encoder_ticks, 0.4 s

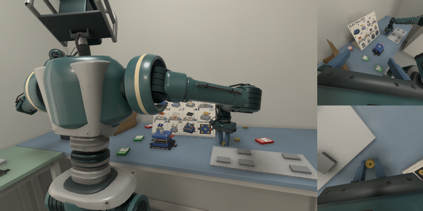R joints 61 61 -77 78 -101 74 -133, 482 -425 14, 0 1 -100, 50 86 1, 25. L joints 35 69 18 133 -65 85 -5, 330 230 428, 48 -67 -56, -85 -51 -12, 110. Torso joints 487. Base. Camera -403 -414 419, 91 36 -20, 35 -93 -8
2745,2740,1166,2930,903,2893,532,25,2442,2832,2257,3559,1305,3016,1996,110,487,0,0,2048

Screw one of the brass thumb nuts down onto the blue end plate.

2759,2763,1173,2988,890,2902,566,16,2442,2831,2259,3560,1305,3017,1996,110,487,0,0,2048
